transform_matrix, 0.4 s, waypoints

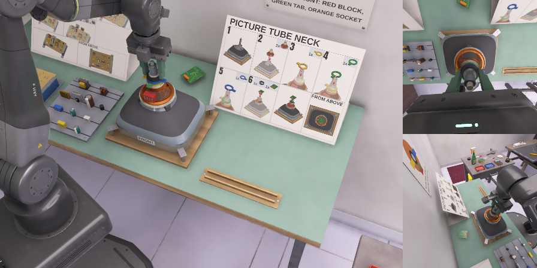R 505 51 992, 0 0 -100, 39 -92 0, 40. Base. Camera -37 -731 1878, 42 46 -78, 71 -71 -4
matrix: 0.922 0.387 0.002 0.505 0.387 -0.922 -0.001 0.051 0.002 0.002 -1.000 0.992; gripper: 0.040
base: 0.000 0.000 0.000

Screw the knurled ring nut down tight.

matrix: 0.879 -0.477 0.000 0.505 -0.477 -0.879 -0.003 0.051 0.001 0.003 -1.000 0.993; gripper: 0.031
